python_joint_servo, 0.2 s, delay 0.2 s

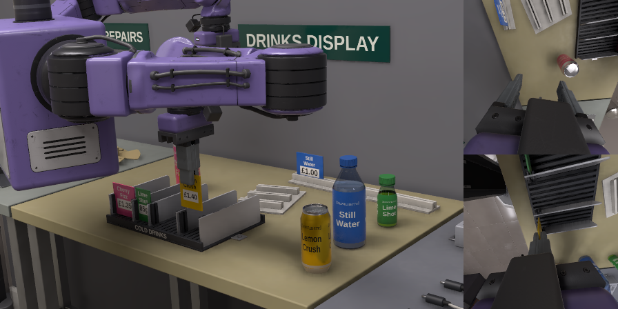R joints 89 38 89 139 -57 -109 23, 282 -68 133, 0 0 -100, 92 39 0, 2. L joints 119 56 71 105 -38 -111 -3, 490 246 243, 1 0 -100, -100 -7 -1, 73. Torso joints 788. Base. Camera -150 -1230 494, 40 88 -25, 91 -42 -6
right.servo_j([1.547, 0.667, 1.545, 2.426, -1.001, -1.897, 0.397])
right.gripper.move(0.002)
left.servo_j([2.078, 0.969, 1.239, 1.828, -0.656, -1.936, -0.057])
left.gripper.move(0.073)
torso.move(0.788)
base.move(0.000, 0.000, 0.000)

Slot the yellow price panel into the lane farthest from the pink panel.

right.servo_j([1.462, 0.667, 1.495, 2.414, -1.136, -1.870, 0.377])
right.gripper.move(0.000)
left.servo_j([2.079, 0.969, 1.239, 1.827, -0.655, -1.936, -0.057])
